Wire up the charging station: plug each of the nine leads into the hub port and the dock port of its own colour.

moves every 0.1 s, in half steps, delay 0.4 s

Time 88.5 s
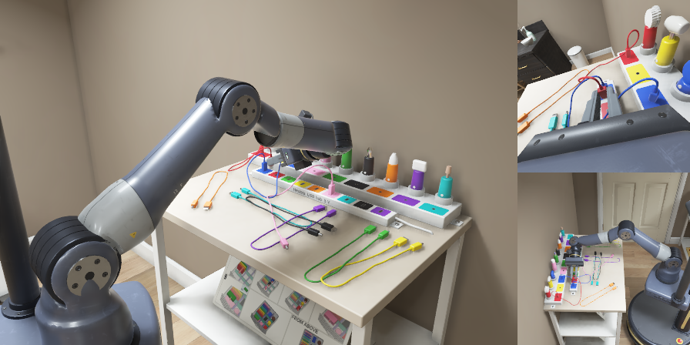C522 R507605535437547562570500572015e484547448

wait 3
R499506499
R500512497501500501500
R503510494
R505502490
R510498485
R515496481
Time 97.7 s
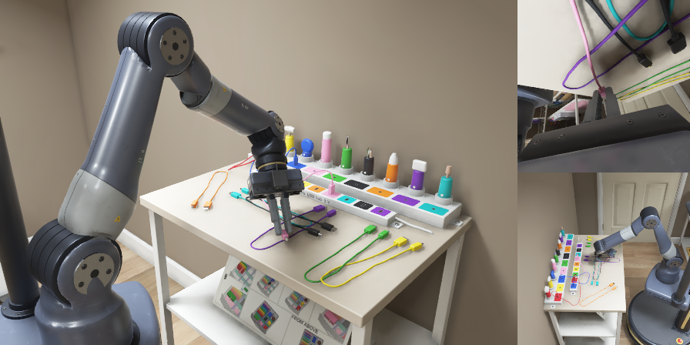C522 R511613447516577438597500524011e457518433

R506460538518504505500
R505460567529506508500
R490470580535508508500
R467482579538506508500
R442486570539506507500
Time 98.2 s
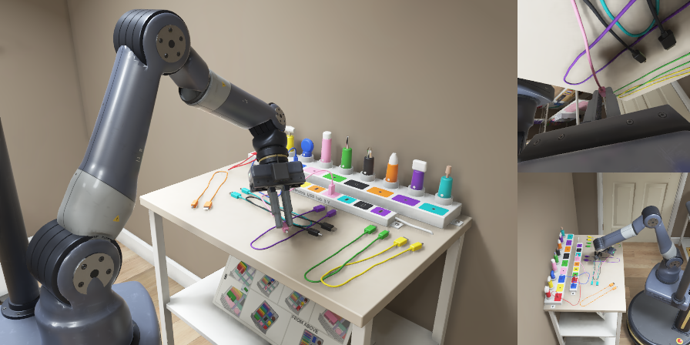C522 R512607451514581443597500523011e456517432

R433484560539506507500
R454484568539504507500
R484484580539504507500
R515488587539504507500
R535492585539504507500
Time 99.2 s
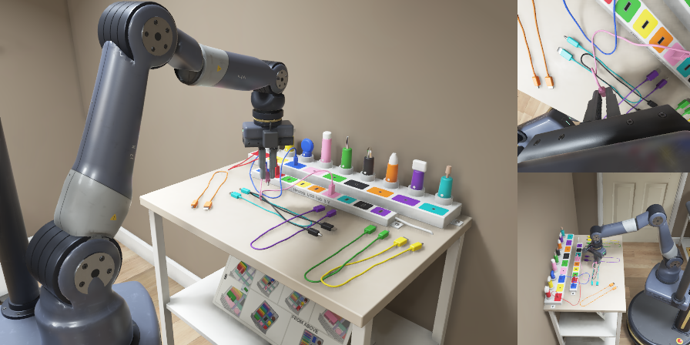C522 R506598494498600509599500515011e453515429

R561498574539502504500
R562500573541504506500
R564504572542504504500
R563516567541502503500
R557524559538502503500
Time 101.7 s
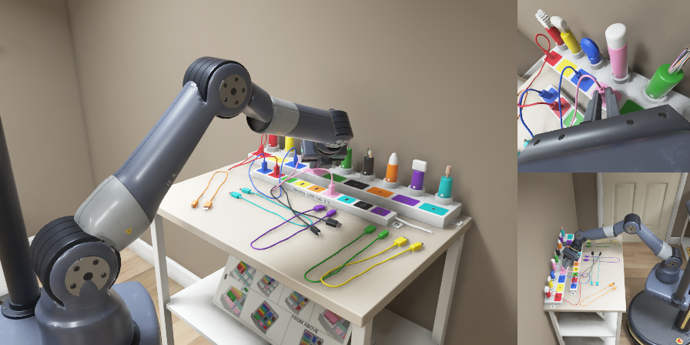C522 R537608533492565576599500510011e480537441

hold
hold
R497526497
R496514498
R496500498493500501512
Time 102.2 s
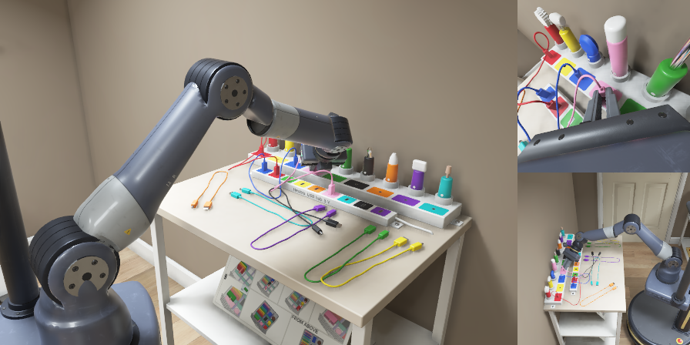C522 R537609533492563577599500510011e481538441

R496498498496500501500
hold
hold
R500496497
hold
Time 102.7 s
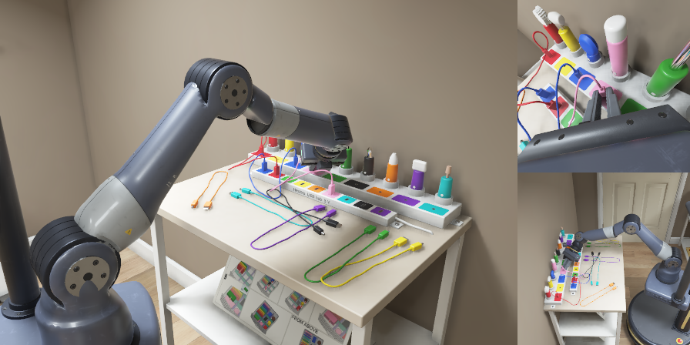C522 R536609533492565576599500510021e481538441

hold
hold
R501480477
R503464462
R503464468499498499500
R501480483496494498500
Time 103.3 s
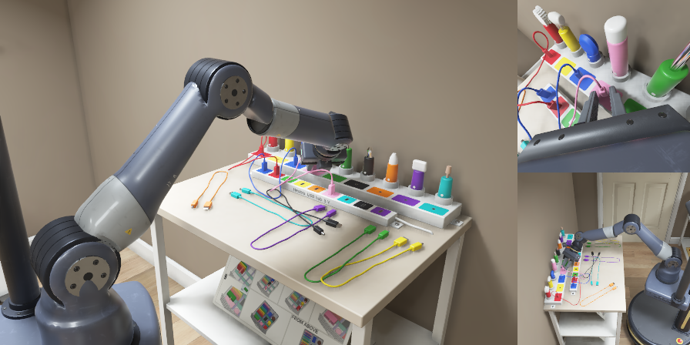C522 R537609533492565576599500510023e481538441

R500480489490484498500
R499472487485474498500
R499470487480470496500
R499470484479468495500
R498470486479468492500
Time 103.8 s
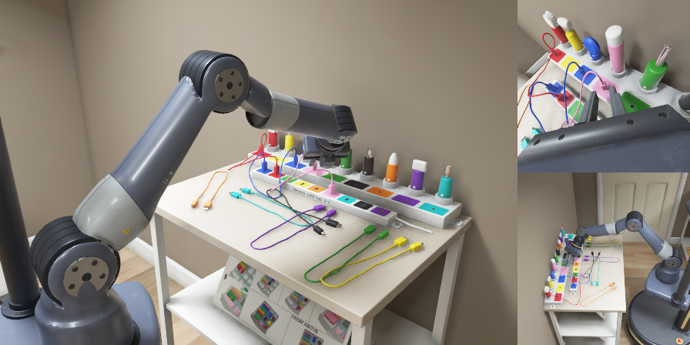C522 R537602527488568572599500516023e480534438

R498470486481468491500
R495472483481468491500
R497474479482468489500
R494478476483468488500
R493482471482466487500
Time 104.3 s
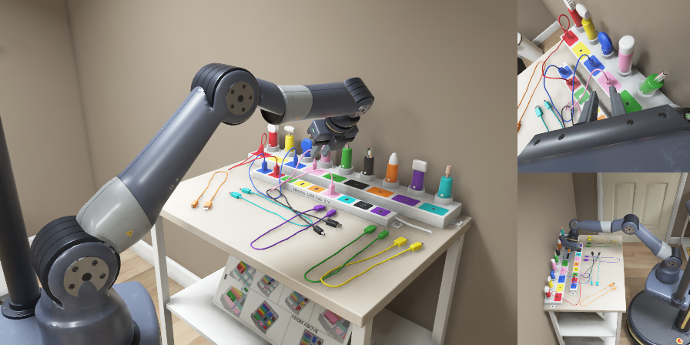C522 R537595524475580555591500541023e485543443

R494486470482468487500
R494490467484468485500
R493494466485468484500
R491494467486468483500
R493496466488468484500
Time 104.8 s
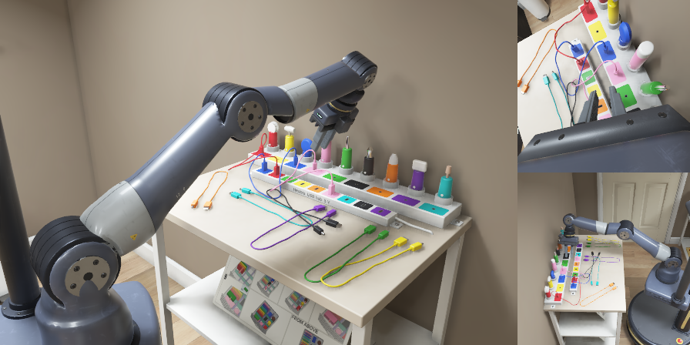C522 R536589517472592529573500568023e488552448

R493496466489466483500
R494498467489468480500
R494496467491468478500
R494496467492468480500
R493498466492468480500
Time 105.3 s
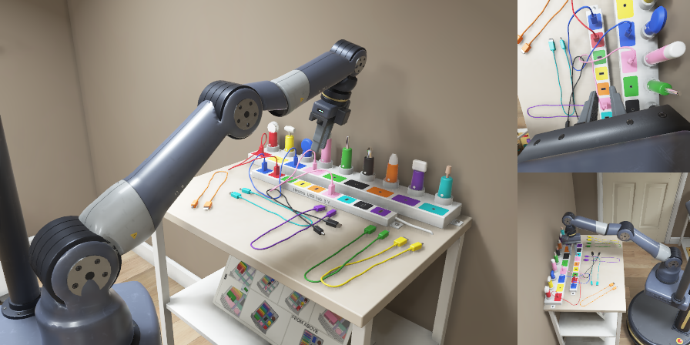C522 R535588509481598510549500587023e483545448

R493498466494468479500
R493496466495468477500
R494498467498468477500
R494500467499468479500
R493500466499468479500
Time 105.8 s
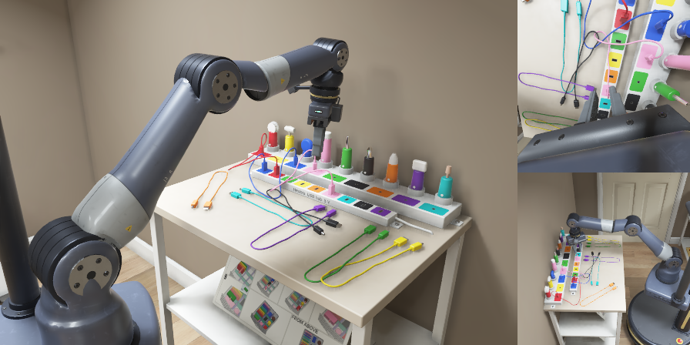C522 R533588500499600500521500598023e472532443

R494500467501470477500
R494504467504468477500
R493508469505468479500
R495514472505470479500
R497518476505470479500
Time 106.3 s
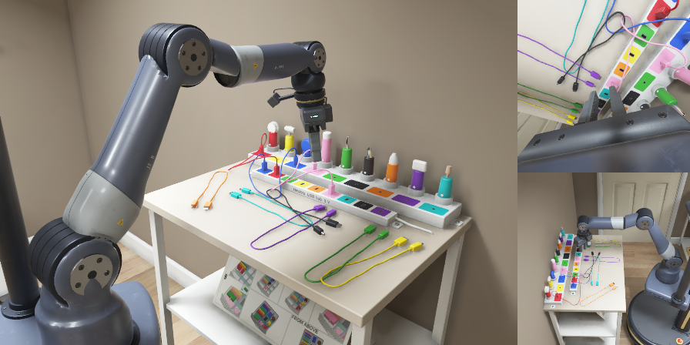C522 R532589493518598501494500600023e461519433

R496524481508468479500
R496526487509468481500
R497528491509468481500
R499526493511470482500
R499518496509476486500
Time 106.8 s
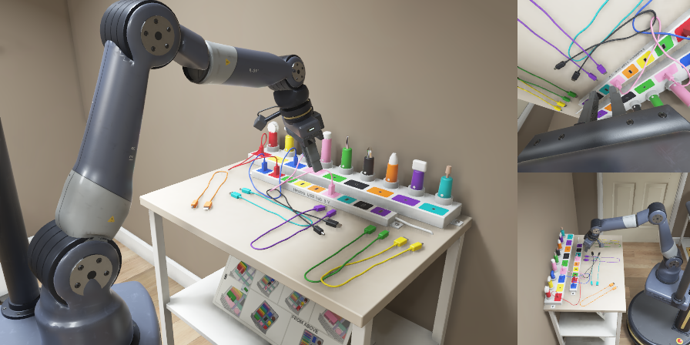C522 R531593486536592513465500594023e451512422

R499510499507484490500
R500506500504492496500
R501502499503496497500
hold
hold
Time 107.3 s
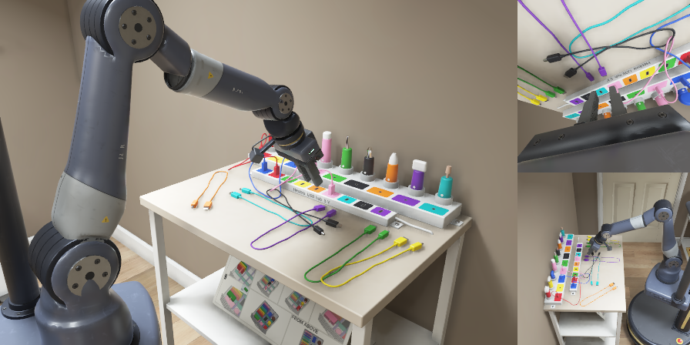C522 R530599484544584531442500581023e449510418

hold
R507526505
R517554512
R519566515500502500500
R518558513
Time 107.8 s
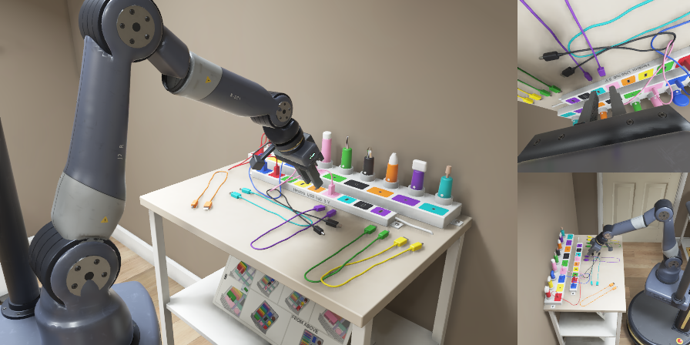C522 R530600484545583534439500580023e449510417

R510546507
R503532500
R499518499
R499510499
hold
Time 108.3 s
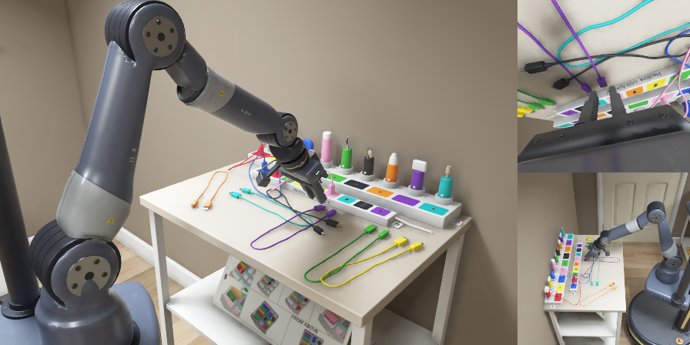C522 R535614488545583534440500580023e458515425

hold
R499498499500500500477
hold
hold
hold
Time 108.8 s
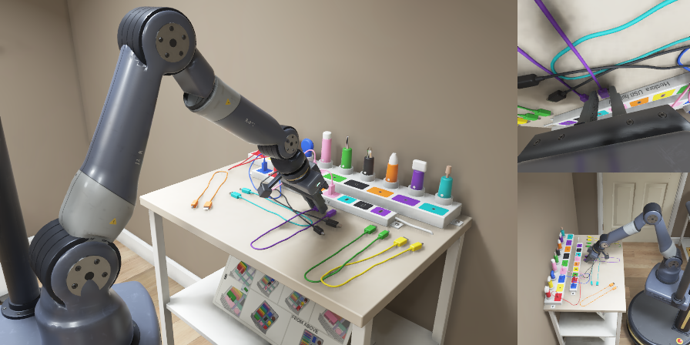C522 R535618488545583534440500580023e459516426

hold
R500494497
R500486497
R500476497
R500472500
R500480500
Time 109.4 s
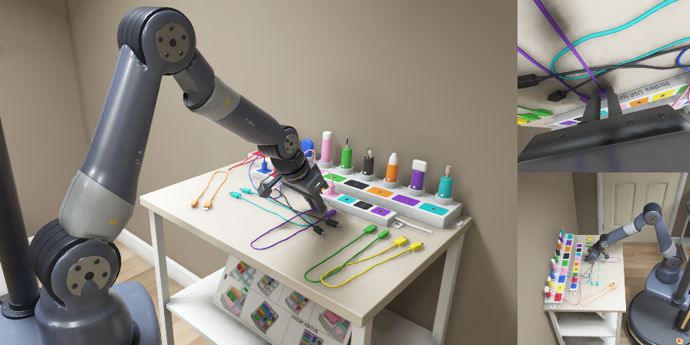C522 R535617488545583534440500580015e459516426

hold
hold
hold
R499492499500498500500
R500484497497494503500
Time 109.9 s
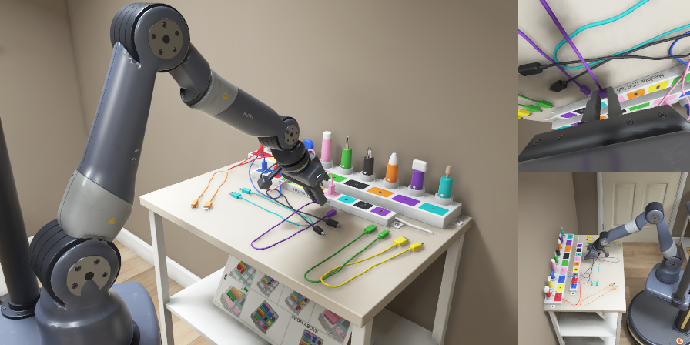C522 R535613488545583534440500580015e457515425

R502474496493486510500
R503468497487478515500
R501464499484472518500
R503464497482470519500
R506464495481470518500
R509466492480472516500
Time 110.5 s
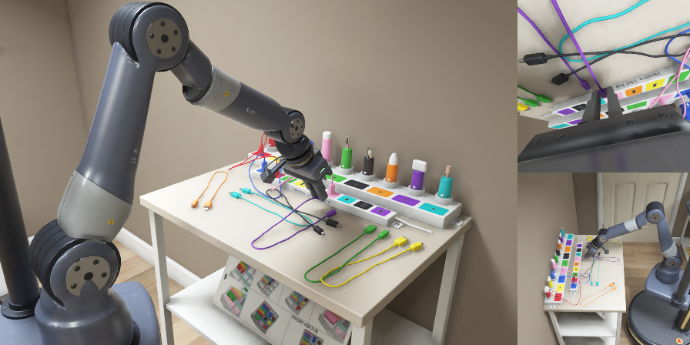C522 R535608488536587533432500574015e457514423

R512468486478472515500
R513472482478470512500
R518476478477470510500
R521482475477472510500
R522488474477470510500
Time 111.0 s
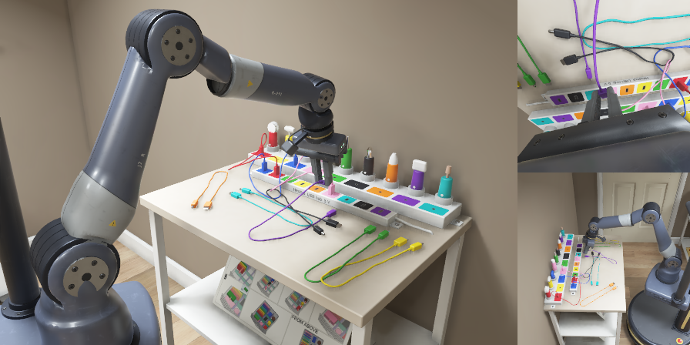C522 R537598486512597521413500550015e464518426

R524492473476470509500
R524494473473470506500
R522496474474472505500
R525496474476470503500
R526498476474470502500
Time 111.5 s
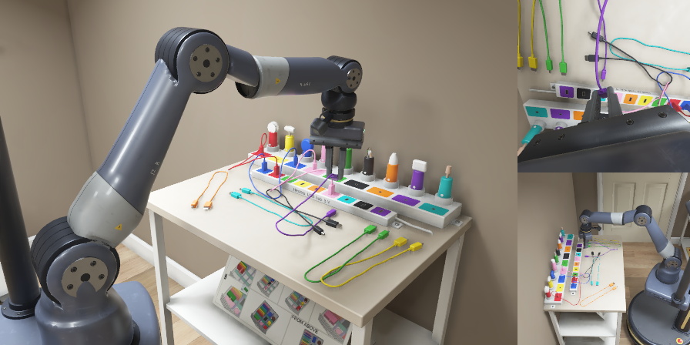C522 R543595480500600503404499526015e474526431

R528498477475472499500
R529498478475472499500
R530498483473470498500
R532500487475470496500
R533500491475470493500
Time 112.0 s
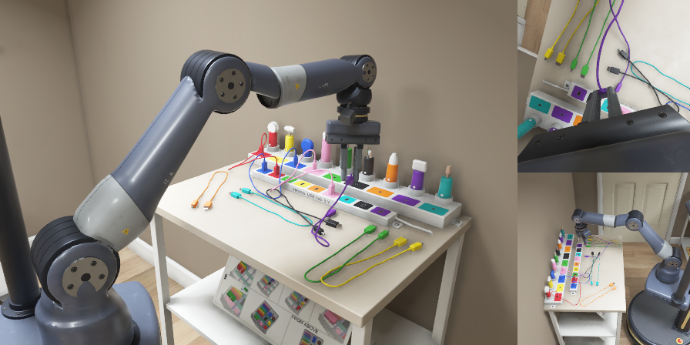C522 R551594473501597477400500497015e481535438

R534502496475470493500
R532504503476470492500
R532506508476470489500
R529508511476470489500
R528514512476470489500
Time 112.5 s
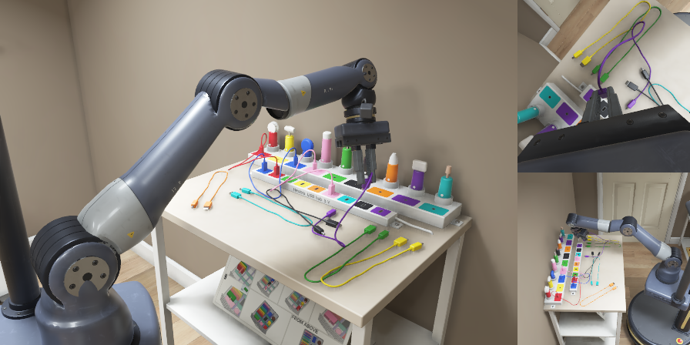C522 R560595471513589456405499469015e485545444

R522520512479470486500
R515526510479470484500
R507528507479470484500
R504528504481470485500
R501522501486476488500
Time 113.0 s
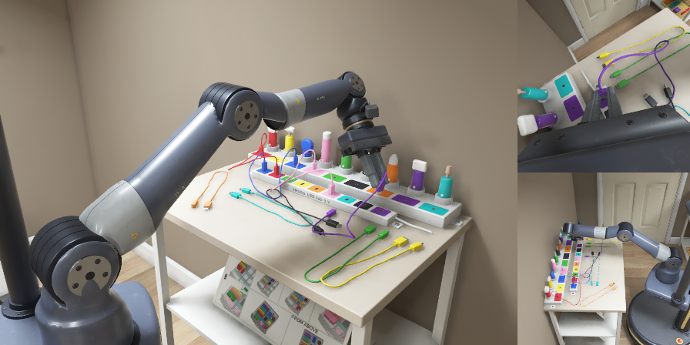C522 R567599474536575445417500444015e484549450

R499512499492486491500
R499504499496492496500
hold
R500500497
R500500497501500499500
